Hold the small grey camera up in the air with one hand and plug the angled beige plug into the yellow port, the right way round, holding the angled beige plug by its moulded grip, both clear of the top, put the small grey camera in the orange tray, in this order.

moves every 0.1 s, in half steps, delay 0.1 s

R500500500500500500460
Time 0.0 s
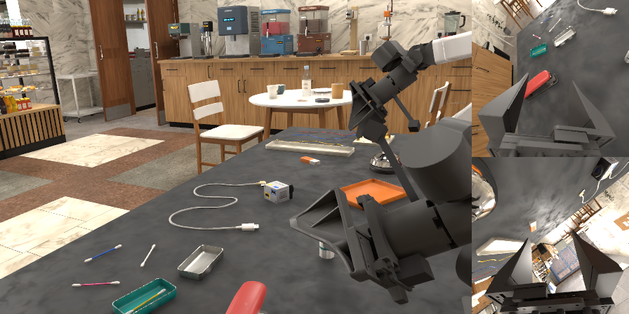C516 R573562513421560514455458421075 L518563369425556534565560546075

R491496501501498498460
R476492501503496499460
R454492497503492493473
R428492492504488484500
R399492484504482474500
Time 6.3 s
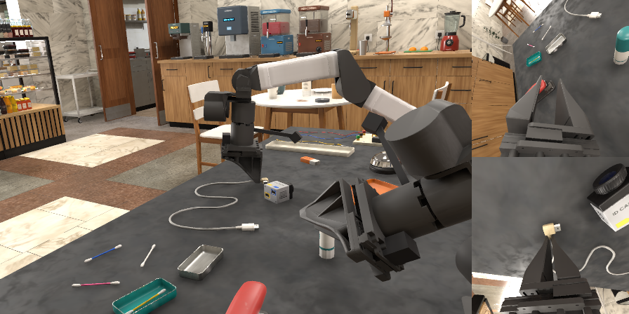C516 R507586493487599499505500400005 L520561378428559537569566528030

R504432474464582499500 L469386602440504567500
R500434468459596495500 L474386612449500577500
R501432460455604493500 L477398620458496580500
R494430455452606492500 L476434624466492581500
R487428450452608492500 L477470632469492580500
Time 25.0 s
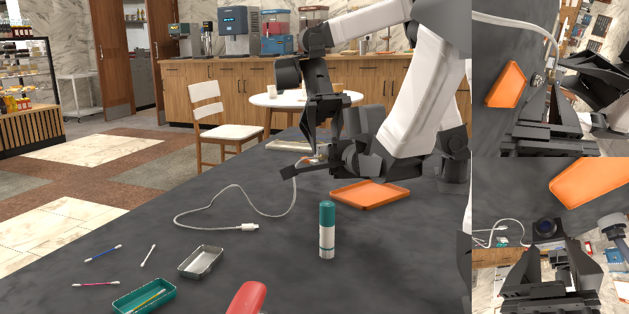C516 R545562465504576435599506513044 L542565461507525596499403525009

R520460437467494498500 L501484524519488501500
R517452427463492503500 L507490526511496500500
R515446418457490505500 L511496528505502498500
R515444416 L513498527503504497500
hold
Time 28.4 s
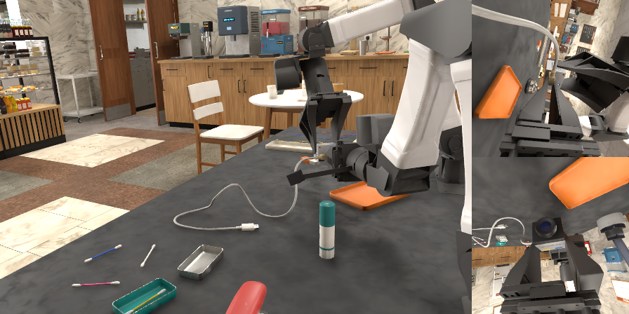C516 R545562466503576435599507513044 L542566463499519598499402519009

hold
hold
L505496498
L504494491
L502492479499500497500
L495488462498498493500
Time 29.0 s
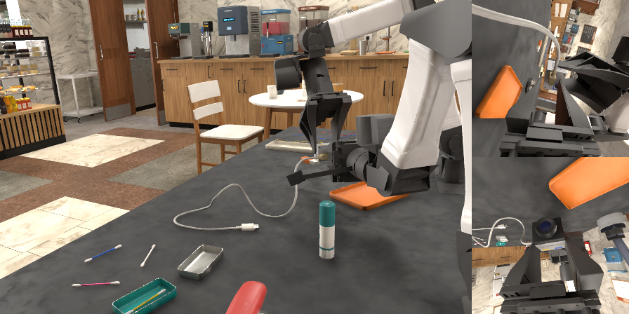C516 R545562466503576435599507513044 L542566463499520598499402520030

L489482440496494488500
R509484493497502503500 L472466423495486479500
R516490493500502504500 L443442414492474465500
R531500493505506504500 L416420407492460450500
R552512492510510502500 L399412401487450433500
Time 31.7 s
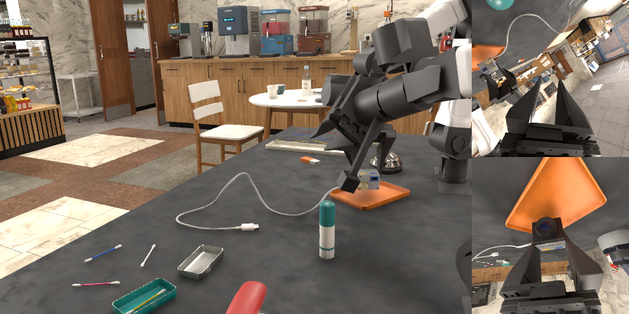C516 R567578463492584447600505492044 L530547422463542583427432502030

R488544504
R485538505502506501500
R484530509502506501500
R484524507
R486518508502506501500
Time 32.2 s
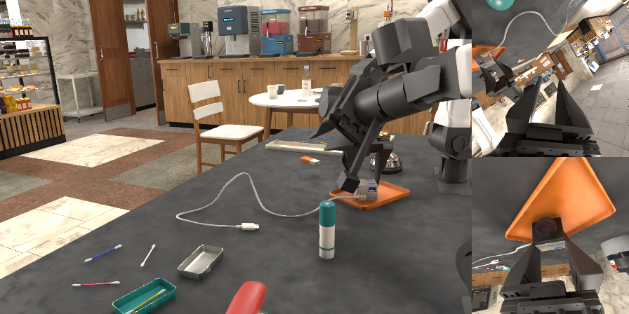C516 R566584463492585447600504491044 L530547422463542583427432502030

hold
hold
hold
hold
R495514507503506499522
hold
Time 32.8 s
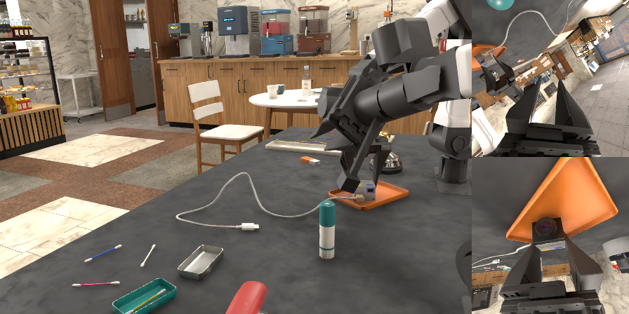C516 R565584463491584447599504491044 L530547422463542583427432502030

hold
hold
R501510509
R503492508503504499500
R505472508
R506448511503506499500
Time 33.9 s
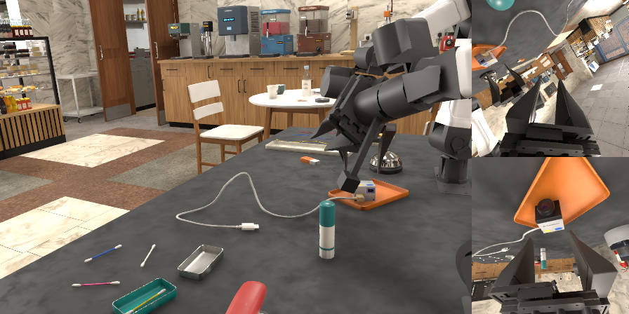C516 R564572466483584448598509482066 L530547422463542583427432502030

R543412598502584501500
R544420596500586500500
R538432584498576499500
R532446566498564499500
R524458548498548499500
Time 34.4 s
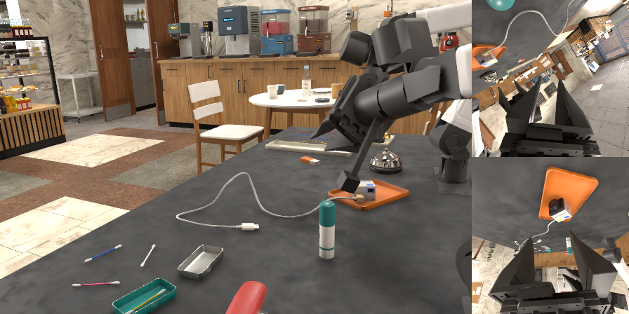C516 R569557482458582461581514443066 L530547422463542583427432502030

R519470533498534499500
hold
hold
R505484508500510500500
hold
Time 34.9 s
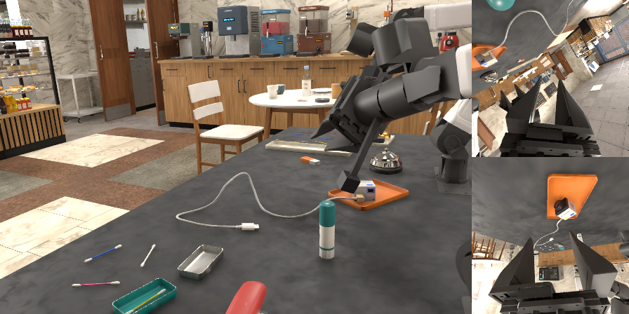C516 R572555486453582466571512431066 L530547422463542583427432502030

hold
L506518490
hold
hold
hold
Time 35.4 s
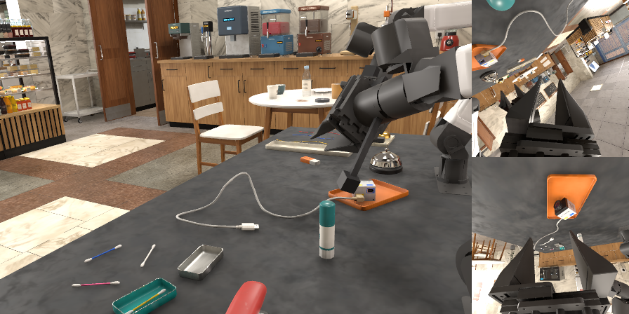C516 R572554486453582466571511430066 L530547422463542583427432502030

hold
hold
hold
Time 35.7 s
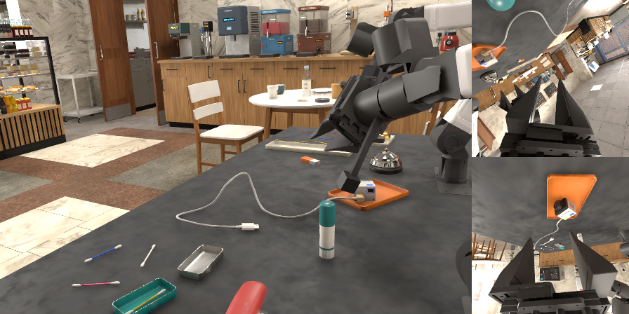C516 R572554486453582466571511430066 L530547422463542583427432502030

hold
R500486506
hold
hold
hold
L506518490
done
